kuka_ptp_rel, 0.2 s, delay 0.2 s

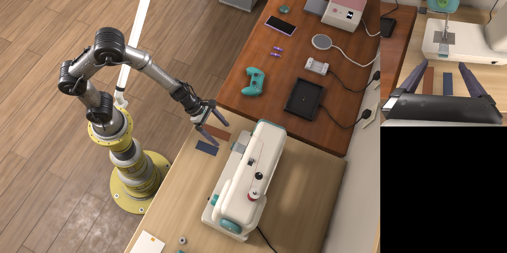R joints -31 -8 47 111 -112 24 -44, 412 140 123, 70 -2 -71, -1 -100 2, 80. Camera 524 -312 1145, -20 38 -90, 89 45 -1

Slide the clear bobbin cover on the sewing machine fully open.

; hold
